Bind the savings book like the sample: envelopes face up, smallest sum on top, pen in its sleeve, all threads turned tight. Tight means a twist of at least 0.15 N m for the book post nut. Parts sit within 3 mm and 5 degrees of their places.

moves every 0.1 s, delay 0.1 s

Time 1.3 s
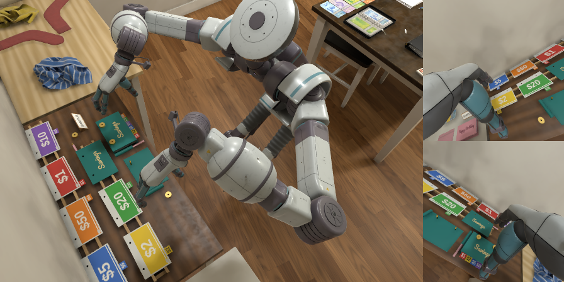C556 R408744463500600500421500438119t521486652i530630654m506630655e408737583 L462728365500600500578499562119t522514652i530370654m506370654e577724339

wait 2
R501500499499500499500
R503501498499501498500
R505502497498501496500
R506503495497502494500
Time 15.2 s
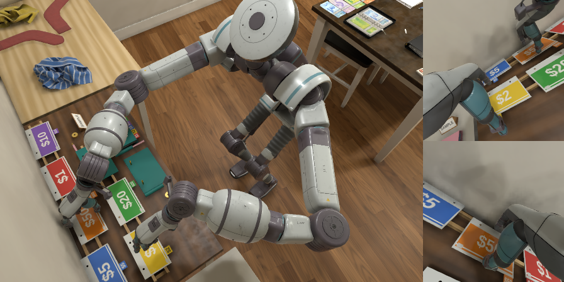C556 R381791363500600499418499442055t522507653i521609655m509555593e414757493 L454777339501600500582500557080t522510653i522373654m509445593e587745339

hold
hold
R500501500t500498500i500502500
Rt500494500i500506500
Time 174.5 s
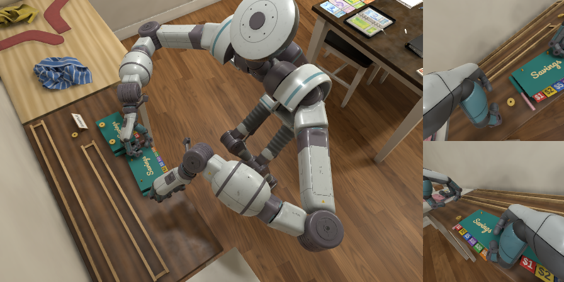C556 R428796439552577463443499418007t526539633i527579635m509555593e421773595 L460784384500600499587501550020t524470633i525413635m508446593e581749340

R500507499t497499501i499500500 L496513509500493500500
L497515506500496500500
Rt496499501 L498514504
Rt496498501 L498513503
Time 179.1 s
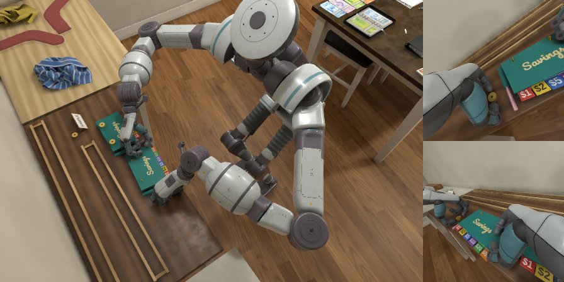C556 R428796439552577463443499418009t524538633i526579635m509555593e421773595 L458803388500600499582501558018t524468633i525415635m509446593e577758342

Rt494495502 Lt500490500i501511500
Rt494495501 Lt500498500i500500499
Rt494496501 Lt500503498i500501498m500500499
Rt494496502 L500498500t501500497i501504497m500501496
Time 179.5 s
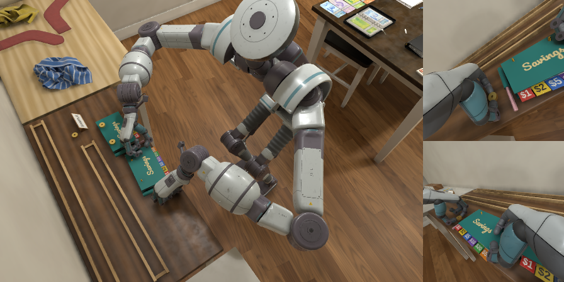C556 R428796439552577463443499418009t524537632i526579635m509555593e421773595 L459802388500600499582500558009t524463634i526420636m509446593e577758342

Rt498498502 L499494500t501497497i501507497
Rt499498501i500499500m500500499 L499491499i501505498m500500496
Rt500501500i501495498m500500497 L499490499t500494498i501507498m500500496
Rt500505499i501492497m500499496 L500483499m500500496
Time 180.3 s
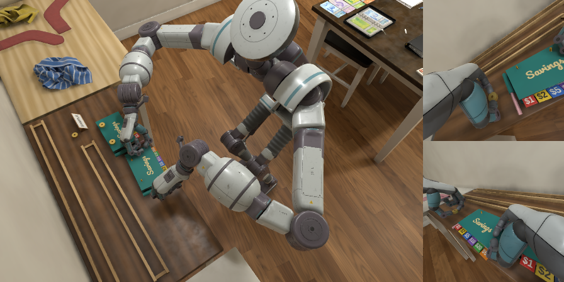C556 R428797439552577463443499418000t527544630i528570632m509555587e422773595 L458790389500600499577501564008t524464633i526423635m509446583e570753341

Rt498497502i499505502m500500496 L484492511500465499500e439494513
Rt498496502m500500496 L482499513500461499500m500499498e434478515
Ri499505502m500500498 L482500512499461499500e437462516
Rt498496502m500500501 L484500512499464499500e444447517
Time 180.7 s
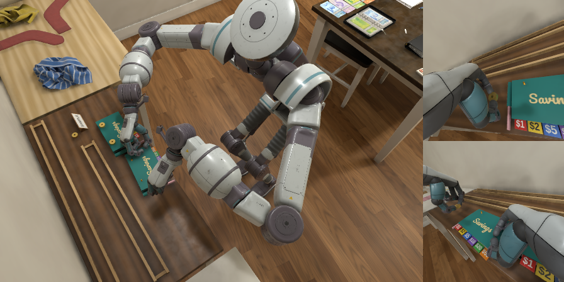C556 R428797439552577463443499418000t527544630i527573633m509555582e421773595 L452787393500600500539500592009t524463633i526423635m509445579e547746346

Rm500500503 L485500510499467499500e452439518
Rt498495502i499504502m500500504 L486500509499467499500e455437522
Rm500500504 L485500510499464499500e454444528
Rt498496503i499504502m500500504 L483499511499462500500e455453532
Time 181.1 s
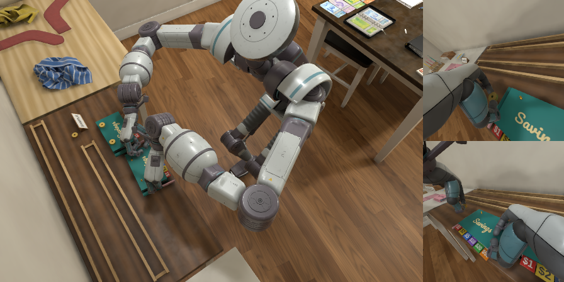C556 R428797439552577463443498418001t526543630i527574633m509555586e421773595 L446787397500600500493501600009t524463633i526423635m509445579e528722354

Rt498496503m500500503 L482500512500461500500e459462533
Rm500500503 L484500511500466500500e467473529
L489500507500477499500e478485520
L493502504500487499500e488490512
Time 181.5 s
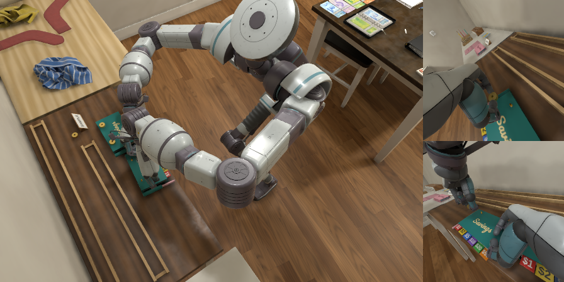C556 R428797439552577463443499418003t526542631i527576633m509554590e422773595 L439786402500600499446501584009t524463632i526423635m509445579e514711365

L496503503501491500500e491493509
L495500503500491500500e492491509
Rm500500501 L495502503500491500500e492494508
Re501503500 L494502505500492500500e491483513
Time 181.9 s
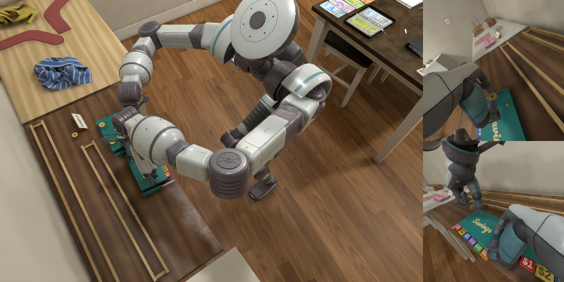C556 R428797439552577462443498418003t526542631i527576634m509554590e421773595 L438787403501600499435501576009t524463632i526423635m509445579e511708368

L495504506501493499500e489453527
L495503504500492500500e488435539
L492505502500493501500e488455533
L492510503500496500500
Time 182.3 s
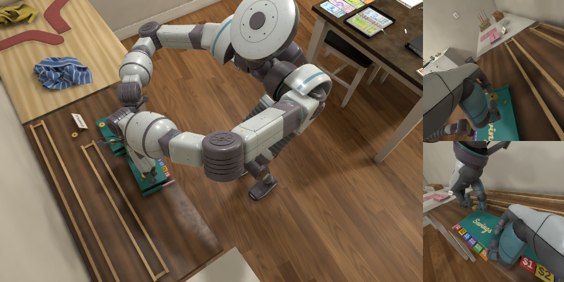C556 R428797439552577462443498418003t527541631i527576634m509554591e421773595 L436788405501600499427501568009t524463632i526423635m509445579e506689380

L494510501
L497505500
L499500500500500501500
hold
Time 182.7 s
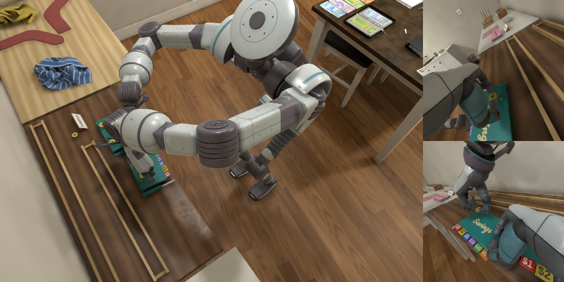C556 R428797439552577463443499418005t527540632i527576634m509554591e422773595 L434791406501600499425501567009t524463632i526423635m509445579e504691382

hold
L497502497
L495504494
L494506494
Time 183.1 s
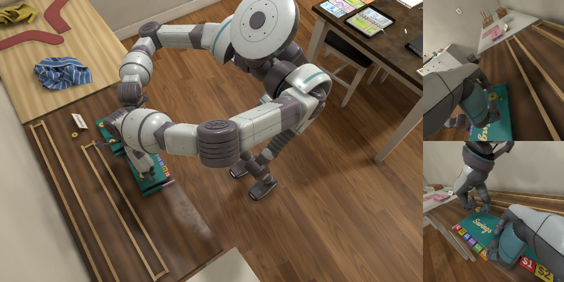C556 R428797439552577463443499418004t527541632i527577634m509554591e422773595 L433791405500600499425501567009t524463632i526423635m509445579e504691381

L496506496
L498506498
L499505499
L499505499
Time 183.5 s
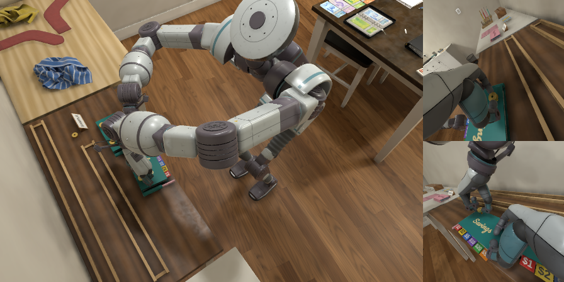C556 R428797439552577463443498418004t527541632i527577634m509554591e422773595 L432793404500600499425501567009t524463632i526423635m509445579e503693381

L500503500
L500502500
L498501500
L498502500t501496500i501505498m500499499
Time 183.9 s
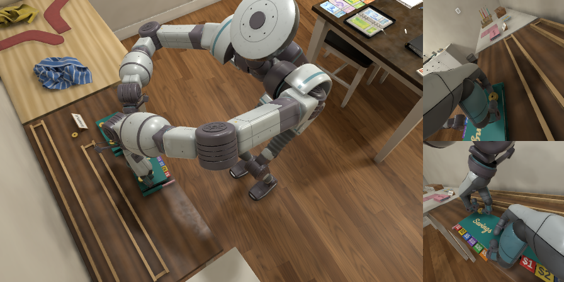C556 R428797439552577462443498418004t527541632i527577634m509554591e422773595 L432794404500600499425501567009t524463632i526423635m509445579e503693381

L499503500t500498500i500503498m500499500
hold
Lm500500501
hold
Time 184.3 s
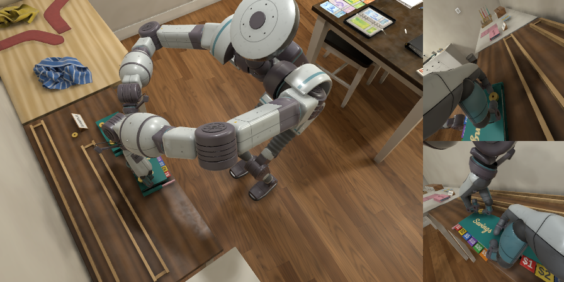C556 R428797439552577462443498418004t527541632i527577634m509554591e422773595 L432795404500600499425501567009t525464633i527423635m509444579e503694381

Li501504498
Lt501496499i501505498
L500501500
Lt501495499i501506498m500500499
L500502499t500495498
L499503499
L499503499500502500500
L499502499500513500500t501494499i501506498
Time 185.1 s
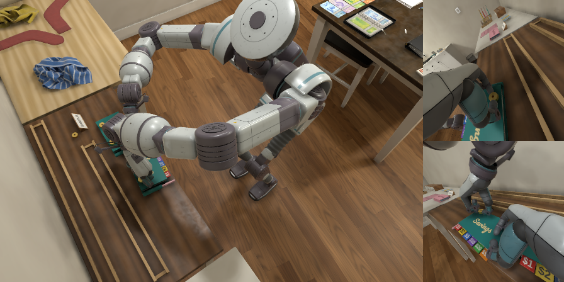C556 R428797439552577462443498418004t527541632i527577634m509554591e422773595 L432795404500600499426501567009t524464633i527424635m509444579e503694381

L500502499500526499500t501493498i501507497e508489497
L500502498500542499500t501492498i501508497
L500503498500553500500t501491497i502509496e526497475
L499502497500560500500
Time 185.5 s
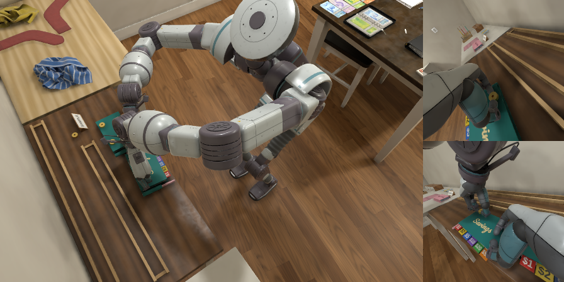C556 R428797439552577462443498418004t527541632i527577634m509554591e422773595 L432795403501600499468501595008t525463633i526424635m509444579e509690377

L499502497500562500500e541495466
L498501498500563501500e547490467
L498502499501563501500e552495465
L498502500501562500500e554499465
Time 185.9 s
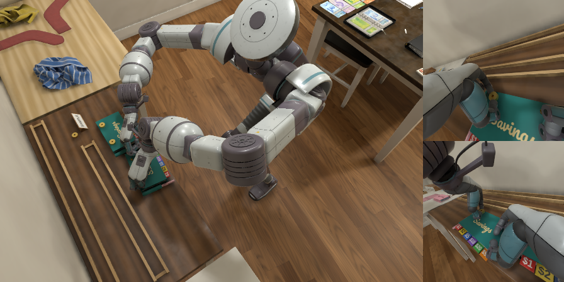C556 R428797439552577462443498418005t527540632i527577634m509554591e422773595 L431795402500600499551501586008t525462633i527423635m509444579e527688364

R501506499 L498502501501560500500e551506468
L498502502501554501500e543506475
L499501502501546501500
L499501503502541501500e523497491
